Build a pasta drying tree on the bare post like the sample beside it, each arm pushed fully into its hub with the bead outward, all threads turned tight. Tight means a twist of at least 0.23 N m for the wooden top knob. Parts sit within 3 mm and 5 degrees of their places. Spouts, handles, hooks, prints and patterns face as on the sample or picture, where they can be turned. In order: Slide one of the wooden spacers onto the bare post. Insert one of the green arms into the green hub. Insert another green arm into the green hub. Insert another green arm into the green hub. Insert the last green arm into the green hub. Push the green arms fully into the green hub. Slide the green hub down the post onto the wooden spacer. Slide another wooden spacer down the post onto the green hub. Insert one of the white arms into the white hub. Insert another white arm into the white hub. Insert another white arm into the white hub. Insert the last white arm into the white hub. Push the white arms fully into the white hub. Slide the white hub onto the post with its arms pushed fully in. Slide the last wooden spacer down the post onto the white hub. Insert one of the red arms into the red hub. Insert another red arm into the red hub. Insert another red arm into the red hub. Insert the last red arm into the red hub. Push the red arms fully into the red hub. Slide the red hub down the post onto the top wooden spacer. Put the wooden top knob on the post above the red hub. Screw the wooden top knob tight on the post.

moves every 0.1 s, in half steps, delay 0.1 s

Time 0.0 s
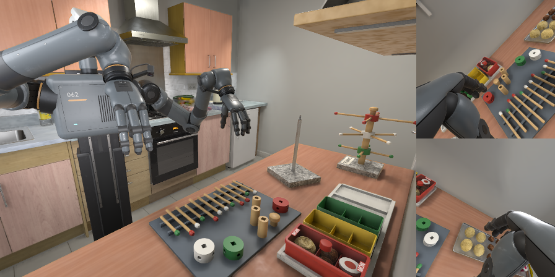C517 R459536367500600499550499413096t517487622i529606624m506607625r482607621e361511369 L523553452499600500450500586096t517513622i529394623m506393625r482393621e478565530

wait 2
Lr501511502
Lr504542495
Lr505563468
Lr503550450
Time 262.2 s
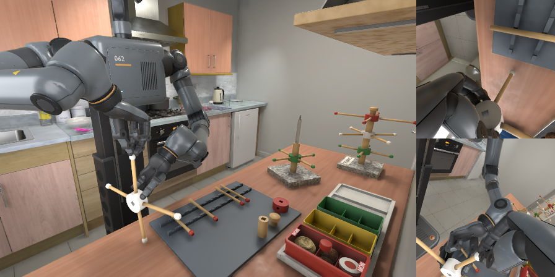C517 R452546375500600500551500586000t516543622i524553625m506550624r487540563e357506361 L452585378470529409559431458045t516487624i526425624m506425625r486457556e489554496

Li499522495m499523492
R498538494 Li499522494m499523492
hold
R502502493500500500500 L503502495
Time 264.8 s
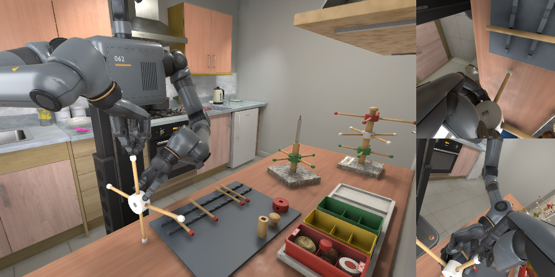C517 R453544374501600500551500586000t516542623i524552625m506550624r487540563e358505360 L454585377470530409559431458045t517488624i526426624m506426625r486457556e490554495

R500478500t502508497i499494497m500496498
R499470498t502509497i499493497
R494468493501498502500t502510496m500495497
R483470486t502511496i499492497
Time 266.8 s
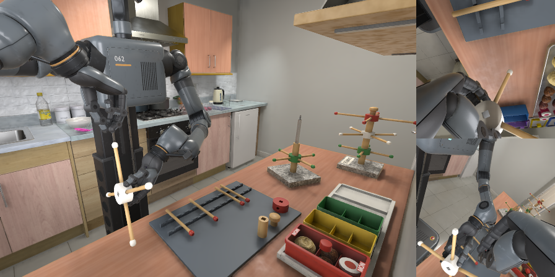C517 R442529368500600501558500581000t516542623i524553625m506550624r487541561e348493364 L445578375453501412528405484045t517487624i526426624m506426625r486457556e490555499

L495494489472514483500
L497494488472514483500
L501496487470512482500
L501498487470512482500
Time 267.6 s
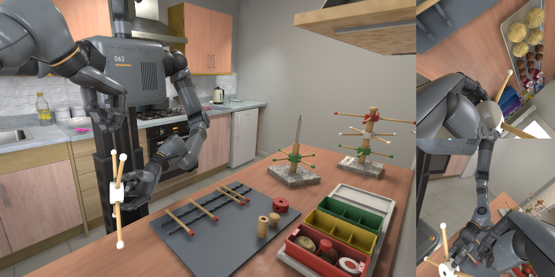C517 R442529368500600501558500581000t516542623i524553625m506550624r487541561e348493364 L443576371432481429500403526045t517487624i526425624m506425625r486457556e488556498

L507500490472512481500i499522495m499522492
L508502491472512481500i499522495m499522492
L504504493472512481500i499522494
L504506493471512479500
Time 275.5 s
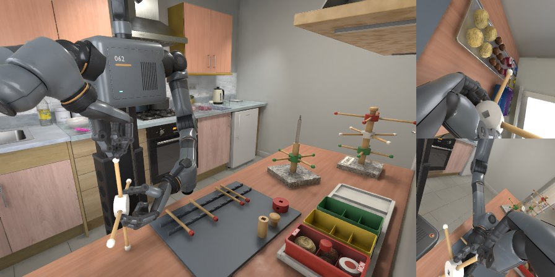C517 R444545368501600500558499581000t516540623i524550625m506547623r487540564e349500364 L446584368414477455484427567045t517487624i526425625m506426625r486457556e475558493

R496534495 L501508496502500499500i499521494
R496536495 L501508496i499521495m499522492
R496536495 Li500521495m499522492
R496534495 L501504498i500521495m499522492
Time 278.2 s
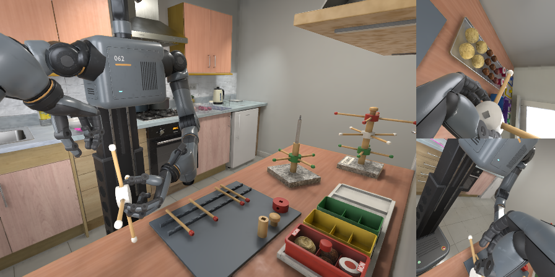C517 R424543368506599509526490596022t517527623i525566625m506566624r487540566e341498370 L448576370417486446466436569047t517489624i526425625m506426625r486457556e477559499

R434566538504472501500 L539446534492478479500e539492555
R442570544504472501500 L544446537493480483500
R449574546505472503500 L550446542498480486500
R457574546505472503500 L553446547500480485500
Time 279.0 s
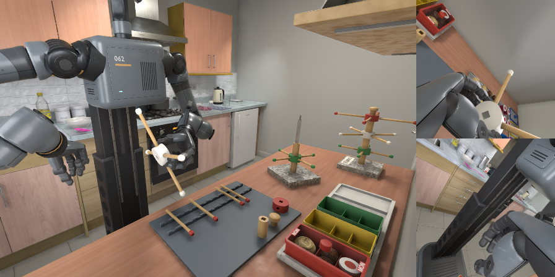C517 R403570385498598518486482597022t517527623i525566625m506566624r487540566e333504377 L472553388437504423431451554047t516489624i526425625m506425625r486457556e480558524

R501504502502494501500 L574452560507482490500
R500502500500498500500 L574456560510484491500t502484499i501507499m499508498e502488537
L574458560512484492500e508486533
L574460560512484492500e516482533
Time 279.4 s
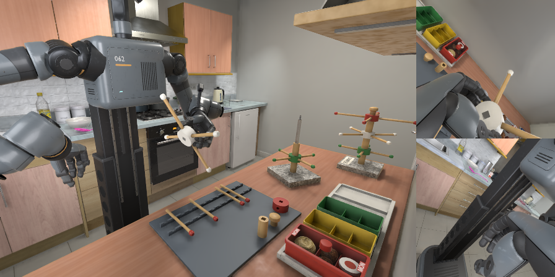C517 R403571386497598519482481596022t517527623i525566625m506566624r487540566e335505376 L489543401449514415421454540047t517489624i526425625m506426625r486457556e479555533

L576464561512486492500e522478533
L578466561512488492500e524476533
L578468563514488492500e526474532
L578472563514488492500e525472530
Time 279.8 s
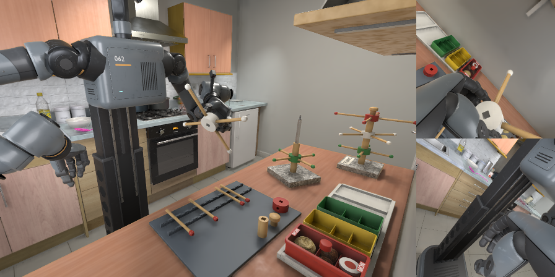C517 R403571386497598519482481597022t517527623i525566625m506566624r487540566e335505376 L506536414459525412414456527047t517489624i526425625m506426625r486457556e483551541

L580474562515488494500e525470530
L580476562517488493500e525468528
L580478562517488493500e524468526
L580482562517488493500e522470525
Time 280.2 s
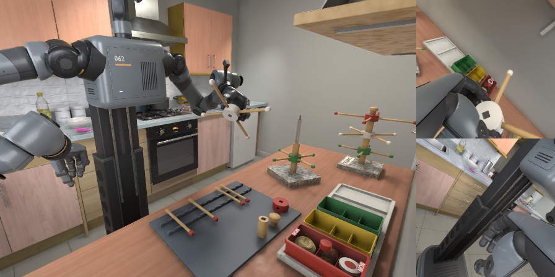C517 R403571386497598519482481597022t517527623i525566625m506566624r487540566e335505376 L526530430471539413410459512047t517489624i526425625m506426625r486457556e490542549

L581484564517488493500e521470523
L581486564519488493500e521468523
L583488563519490493500e521466521
L583490563519490493500e520468517
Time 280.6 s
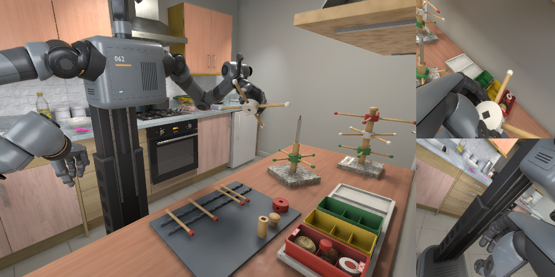C517 R403571386497598519482481597022t517527623i525566625m506566624r487540566e335505376 L542527442479550416407462500047t517489624i526425625m506426625r486457556e493537553

L581494564521490492500e519468515
L581498564521490492500e519468515
L581500564523490491500e518466513
L581502564523490491500e518466511
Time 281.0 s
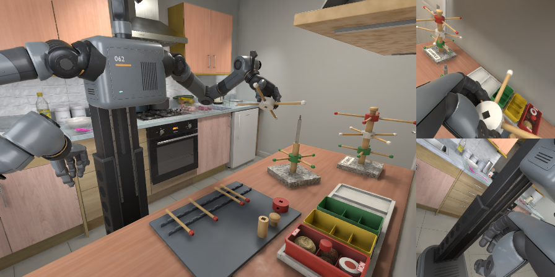C517 R403571386497598519482481597022t517527623i525566625m506566624r487540566e335505376 L560527456488563424406468488047t517489624i526425625m506426625r486457556e497530556

L581504564524490491500e518466511
R500500500 L581510564524492491500e519466509
L580512562526492490500e521466507
L578514563528490490500e520466505
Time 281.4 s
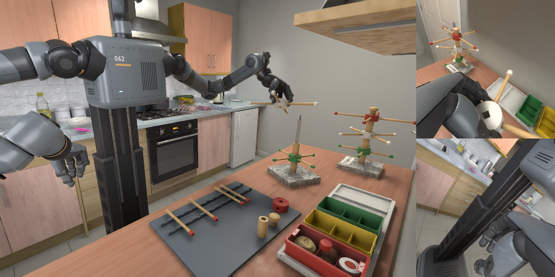C517 R403571386497598519482481597022t517527623i525566625m506566624r487540566e335505376 L578529471497576436405477478047t517489624i526425625m506426625r486457556e501523559

L575516559532490487500e520466503
L570520555533492486500
L556518542532494487500
L537514529530494489500
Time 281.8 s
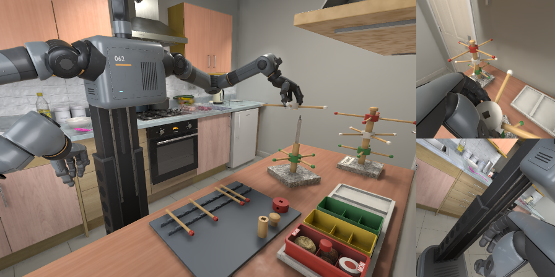C517 R403571386497598519482481597022t517527623i525566625m506566624r487540566e335505376 L594533484507589455405492468047t517489624i526425625m506426625r486457556e506516559

L519508515523494491500
L507502504515496494500
hold
L500498500
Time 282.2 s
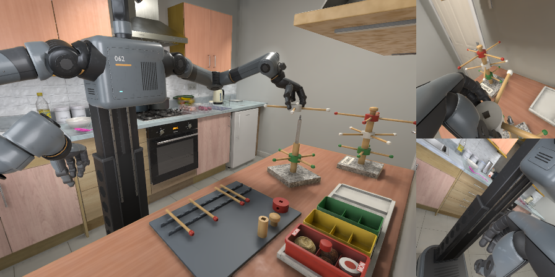C517 R403571386497598519482481597022t517527623i525566625m506566624r487540566e335505376 L599535488514594470406502465047t517489624i526425625m506426625r486457556e509510558

hold
hold
hold
hold
L498500499
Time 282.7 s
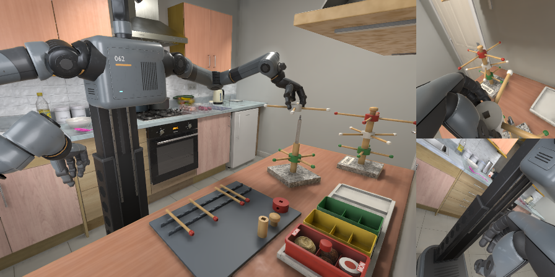C517 R403571386497598519482481597022t517527623i525566625m506566624r487540566e335505376 L599535488513594469406502465047t517489624i526425625m506426625r486457556e509510558

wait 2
L498500501
hold
L499498498
L502498493
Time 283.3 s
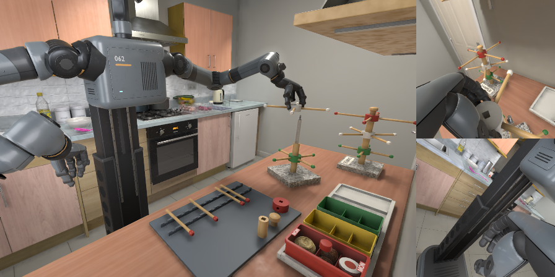C517 R403571386497598519482481597022t517527623i525566625m506566624r487540566e335505376 L598535487513594469406502465047t517489624i526425625m506426625r486457556e509510558

L505500488
L508502479
L510504470500502500500e517510479
L511506466499502498500
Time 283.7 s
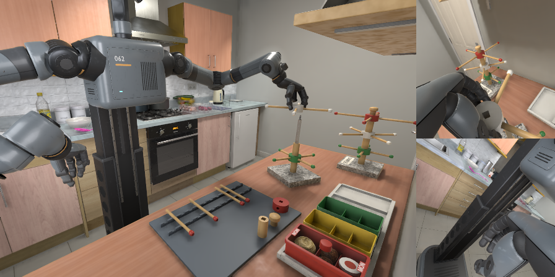C517 R403571386497598519482481597022t517527623i525566625m506566624r487540566e335505376 L600535483513594469406502465047t517489624i526425625m506426625r486457556e512511555

L510510470
L507514479
L502518491
L500518500
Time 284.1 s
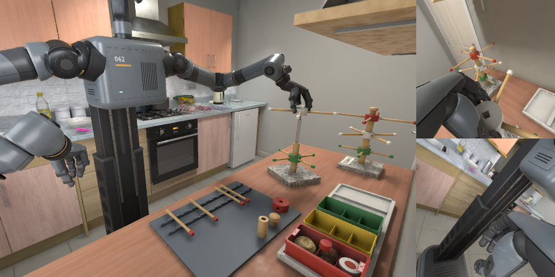C517 R403571386496598519482481597022t517527623i525566625m506566624r487540566e335505376 L601538478514594469406503466047t517489624i526425625m506426625r486457556e514512552

L501518502
L500514500
L500508500
hold
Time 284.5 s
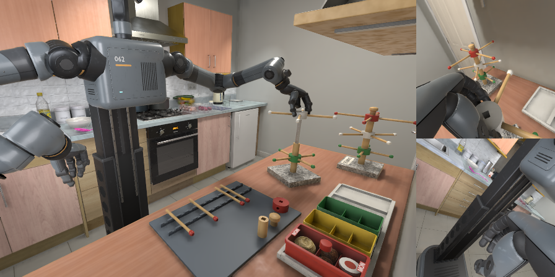C517 R403571386497598519482481597022t517527623i525566625m506566624r487540566e335505376 L601541478514594469406503466047t517489624i526425625m506426625r486457556e513513552

hold
hold
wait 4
L499502502
L499504502
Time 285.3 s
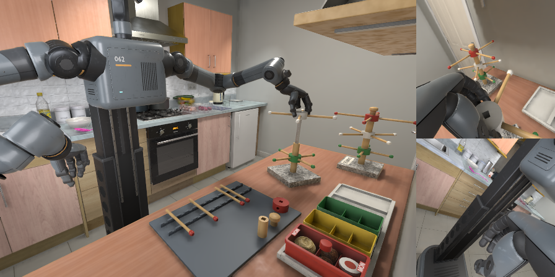C517 R403571386497598519482481597022t517527623i525566625m506566624r487540566e335505376 L602541479514594469406503466047t517489624i526425625m506426625r486457556e513513552

L500506500
L500508500
L500508500
L500508500
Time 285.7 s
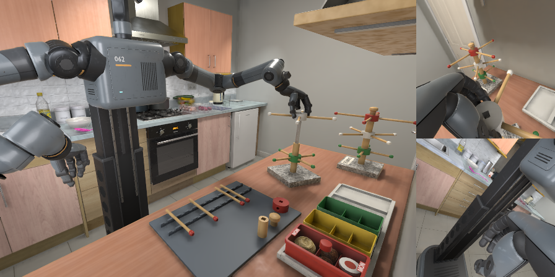C517 R403571386497598519482481597022t517527623i525566625m506566624r487540566e335505376 L601543479514594469406503466047t517489624i526425625m506426625r486457556e513514552

L500510500
L500508500
L500506500
hold
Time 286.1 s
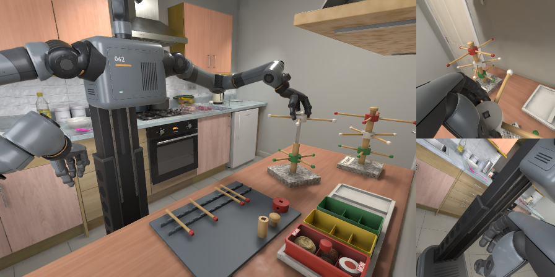C517 R403571386497598519482481597022t517527623i525566625m506566624r487540566e335505376 L602545479514594469406503466047t517489624i526425625m506426625r486457556e513514552

hold
hold
L498502501
L498510501
L500526500
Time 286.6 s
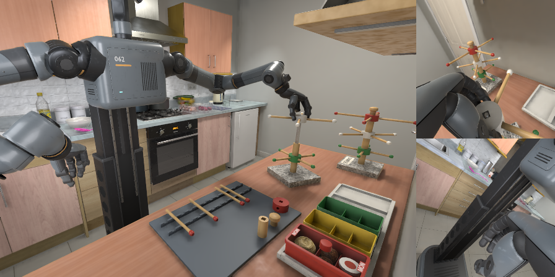C517 R403571386497598519482481597022t517527623i525566625m506566624r487540566e335505376 L601546479514594469406503466047t517489624i526425625m506426625r486457556e512515552

L501542502
L501554502500498500500
L501562502
L498566501500498500500
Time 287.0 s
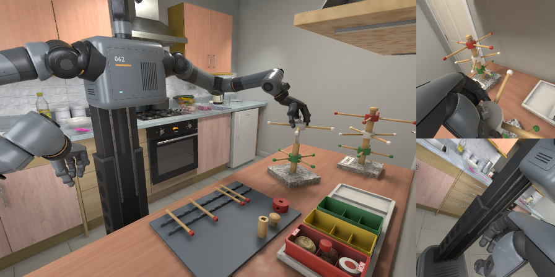C517 R403571386497598519482481597022t517527623i525566625m506566624r487540566e335505376 L602555479514594469406503465047t517489624i526425625m506426625r486457556e511517552

L500564500
L501556502500498500500
L501538502
L499522502
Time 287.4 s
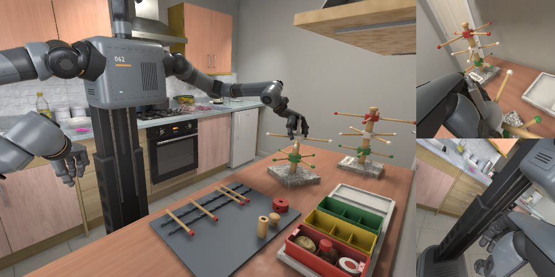C517 R403571386497598519482481597022t517527623i525566625m506566624r487540566e335505376 L602569479514594469407502464047t517489624i526425625m506426625r486457556e510522551

L498512501
L500506500
hold
hold
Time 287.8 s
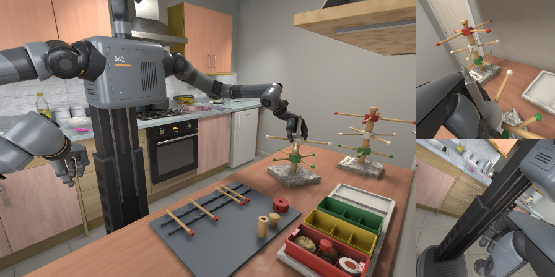C517 R403571386497598519482481597022t517527623i525566625m506566624r487540566e335505376 L601570479514594469407503464047t518489624i526425625m506426625r486457556e510522551

hold
L501504502
L501506502
L501510502
L501514502
L501500502
Lt499484498i499508499
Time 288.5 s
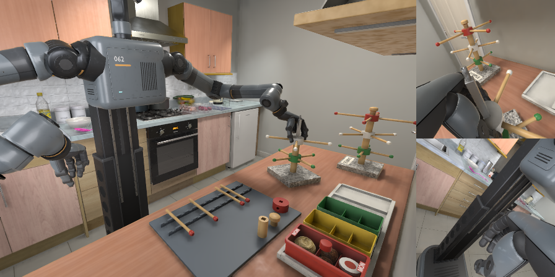C517 R403571386497598519482481597022t517527623i525566625m506566624r487540566e335505376 L601571479515594469407503464047t518489624i526425625m506426625r486457556e510522551

hold
hold
hold
hold
